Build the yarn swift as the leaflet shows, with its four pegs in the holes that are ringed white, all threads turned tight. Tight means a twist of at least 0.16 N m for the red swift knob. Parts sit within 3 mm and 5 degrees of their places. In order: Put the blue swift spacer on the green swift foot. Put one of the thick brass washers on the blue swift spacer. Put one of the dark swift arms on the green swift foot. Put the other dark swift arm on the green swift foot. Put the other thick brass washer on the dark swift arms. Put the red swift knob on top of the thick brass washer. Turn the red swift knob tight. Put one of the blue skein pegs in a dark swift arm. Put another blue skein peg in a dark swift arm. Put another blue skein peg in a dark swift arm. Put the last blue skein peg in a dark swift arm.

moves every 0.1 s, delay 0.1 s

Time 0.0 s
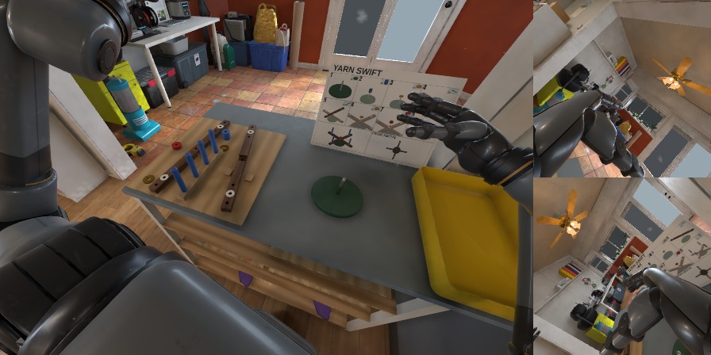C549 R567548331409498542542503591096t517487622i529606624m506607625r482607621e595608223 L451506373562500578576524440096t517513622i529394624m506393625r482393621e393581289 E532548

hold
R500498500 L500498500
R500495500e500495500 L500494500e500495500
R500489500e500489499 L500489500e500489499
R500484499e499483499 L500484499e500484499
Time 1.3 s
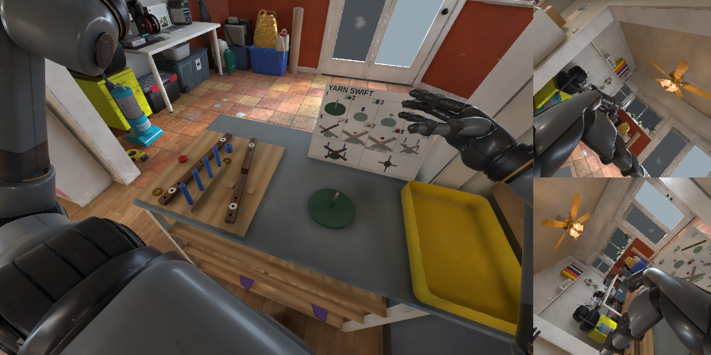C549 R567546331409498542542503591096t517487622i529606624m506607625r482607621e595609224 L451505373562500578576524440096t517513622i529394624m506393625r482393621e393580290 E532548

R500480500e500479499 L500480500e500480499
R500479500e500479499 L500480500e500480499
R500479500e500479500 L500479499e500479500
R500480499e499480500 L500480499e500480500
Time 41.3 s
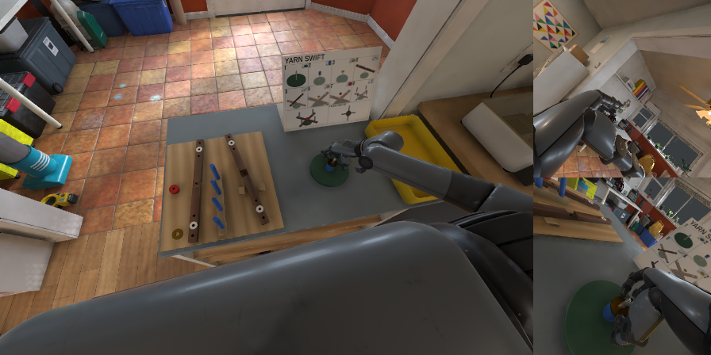C562 R565661354500600500433500574018t517522608i526569609m506545565r487542558e619576265 L364502300489500599596524511096t517513622i529394623m506393625r482393621e383576199 E487562

hold
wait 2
Rt501501499i500497499
Rt501500500i500499500
Rt500499500i500501500
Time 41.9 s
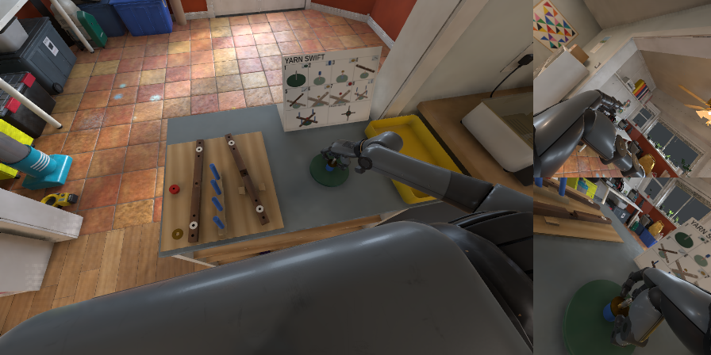C562 R565662354500600500433500574018t517522608i526569609m506545565r487542558e619576265 L364502300489500599596524511096t517513622i529394623m506393625r482393621e383576200 E487562

Rt499498500i500502500
Rt499497500i500503500
Rt500496500i500504500
Rt500494500i500507500m500499504r500499503
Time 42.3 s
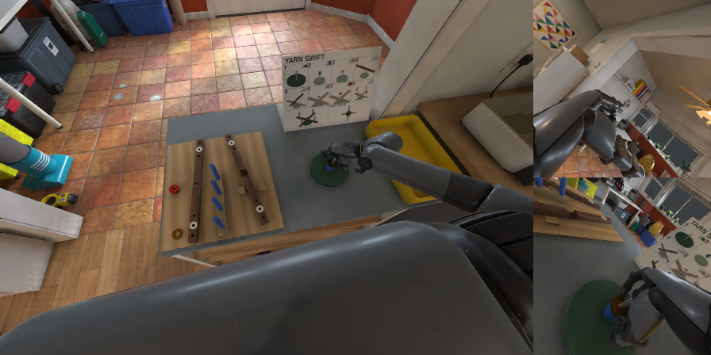C562 R566662354500600500433500574022t517520608i526572609m506545565r487542558e619576265 L364502300489500599596524511096t517513622i529394623m506393625r482393621e383576200 E487562

Rm500500505r500499505
Rm500500506r500499505
Rm500500505r500499505
R500496500m500499504r500499504
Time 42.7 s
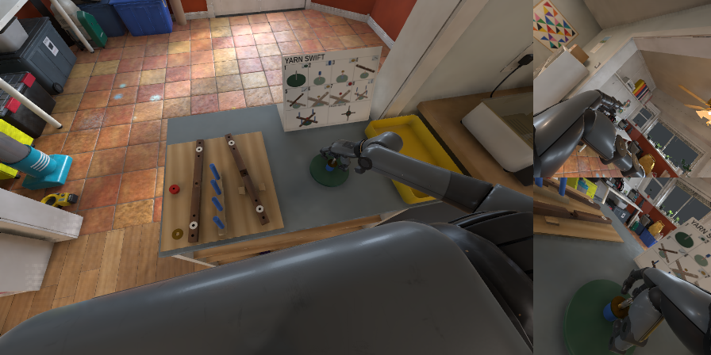C562 R566662354500600500433500574030t517515608i527578609m506545570r487541562e619576265 L364502300489500599596524511096t517513622i529394623m506393625r482393621e383576200 E487562

R500490500m500499503
R500480500
R500469499m500500501
R500467499
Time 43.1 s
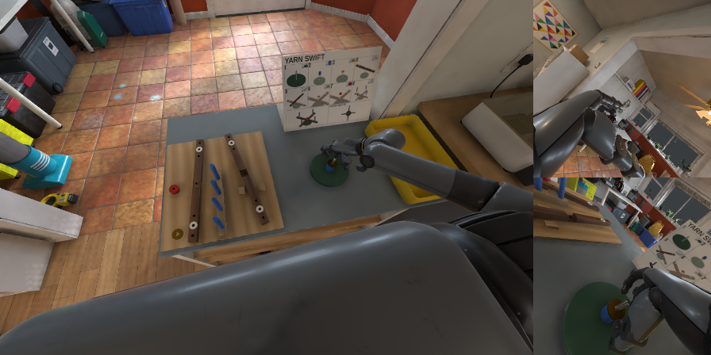C562 R565657354500600500433500574029t517515608i527578609m506543574r487540566e620573264 L364502300489500599596524511096t517513622i529394623m506393625r482393621e383576199 E487562

R500475500
R500486500
hold
R500499500
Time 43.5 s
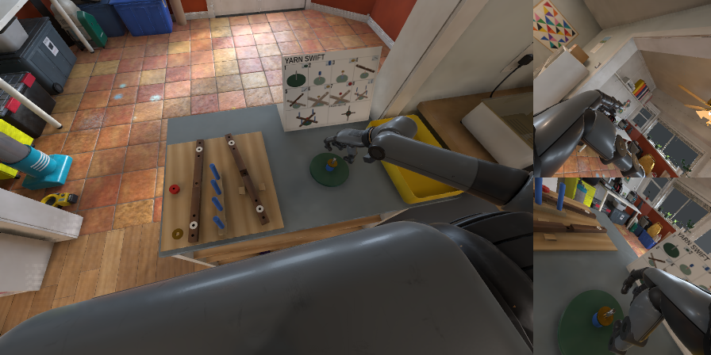C562 R566646354500600500433500575029t517515608i527578609m506544575r487540566e623565264 L364502300489500599596524511096t517513622i529394623m506393625r482393621e383577200 E487562

hold
hold
Rt500499501i500501502m500500501
Rt500496507i500507509m500501511r500499505
Rt500487514i501517515m500511532r500502526
